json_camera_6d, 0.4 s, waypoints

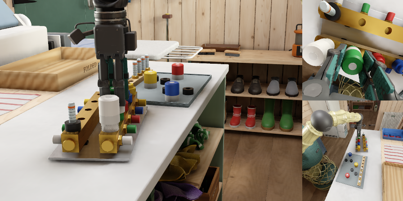R -76 -13 905, 3 96 28, 10 -28 95, 37. Camera 350, -2 -96 -28
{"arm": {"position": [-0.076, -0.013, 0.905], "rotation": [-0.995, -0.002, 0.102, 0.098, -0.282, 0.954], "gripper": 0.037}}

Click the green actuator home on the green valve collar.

{"arm": {"position": [-0.076, -0.003, 0.908], "rotation": [-0.995, 0.002, 0.101, 0.096, -0.282, 0.955], "gripper": 0.027}}
